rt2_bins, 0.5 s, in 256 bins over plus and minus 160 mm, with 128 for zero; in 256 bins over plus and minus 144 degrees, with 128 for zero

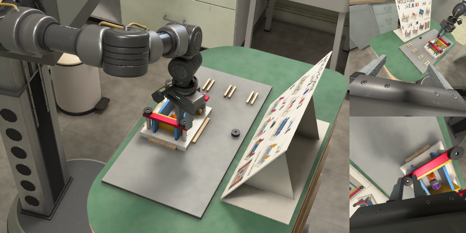R 507 -162 104, 0 0 -100, -87 50 0, 24. L 510 370 295, 43 -68 -59, -85 -53 0, 110. Base. Camera 821 -1314 1246, -21 70 -68, 96 28 -1

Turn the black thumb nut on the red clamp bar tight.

0 128 128 127 128 128 128 168 128 128 128 128 128 128 0 128 128 128
